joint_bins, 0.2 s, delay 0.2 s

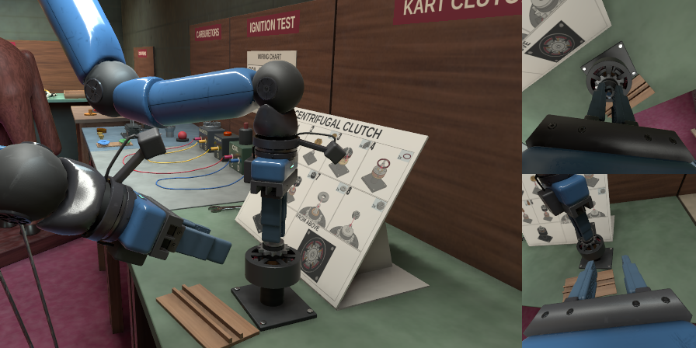R joints -7 -4 99 50 -55 120, 528 -25 1006, 54 69 -48, 79 -62 0, 44. L joints -10 24 76 0 -100 -170, 572 130 969, -1 1 -100, 0 -100 -1, 16. Torso joints 826. Base. Camera 744 -508 1234, -28 93 -25, 96 30 2

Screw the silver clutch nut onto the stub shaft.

128 128 129 128 128 128 120 128 128 129 128 127 128 75 128 128 128 128
